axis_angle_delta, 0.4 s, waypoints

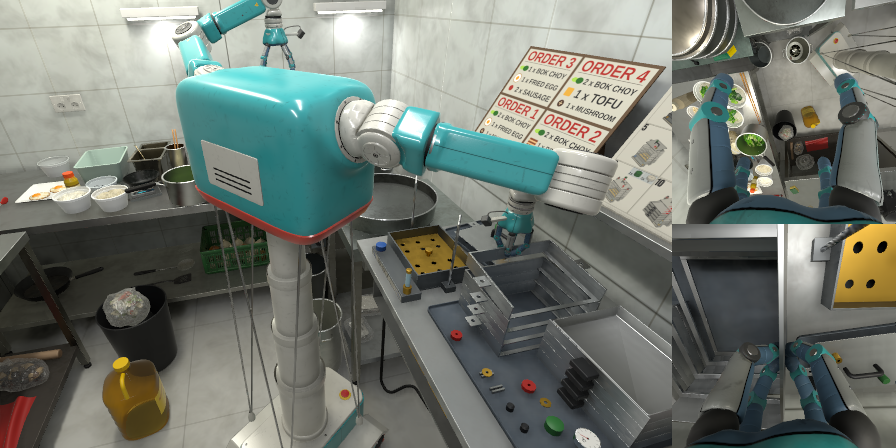R 364 -462 164, 1 1 -100, 99 14 1, 3, tips 0 -9 123, 8 0 123, 0 7 123, -9 0 122. L 397 415 536, 0 0 -100, 0 -100 0, 126, tips 0 73 123, 73 0 123, 0 -73 123, -73 0 123. Base. Camera -541 -649 746, 65 56 -52, 65 -76 -2

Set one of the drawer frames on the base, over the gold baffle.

right position: -0.7 1.5 8.6; rotation: 0.14 0.21 -0.97 9.1; gripper: 0.0; thumb: 0.0 2.9 -2.4; index: -3.7 0.0 -3.8; middle: 0.0 -3.7 -3.8; ring: 3.7 0.0 -3.7
left position: -0.1 0.1 0.0
base: 0.0 0.0 0.0
